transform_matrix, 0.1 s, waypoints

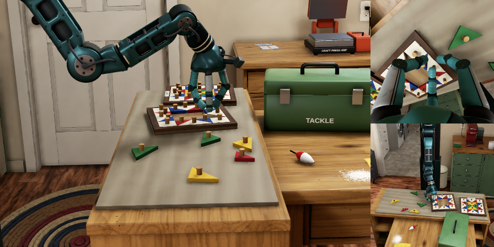R 547 80 982, 1 0 -100, -87 -49 -1, 23, tips 0 -19 152, 17 10 153, -17 10 153. Base. Camera 524 -1511 1407, -3 96 -29, 100 2 -3
matrix: 0.488 -0.873 0.008 0.547 -0.873 -0.488 -0.002 0.080 0.006 -0.006 -1.000 0.982; gripper: 0.023; thumb: 0.000 -0.019 0.152; index: 0.017 0.010 0.153; middle: -0.017 0.010 0.153
base: 0.000 0.000 0.000

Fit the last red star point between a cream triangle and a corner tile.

matrix: 0.449 -0.894 -0.001 0.574 -0.894 -0.449 -0.003 -0.010 0.002 0.002 -1.000 0.982; middle: -0.018 0.010 0.153
base: 0.000 0.000 -0.001
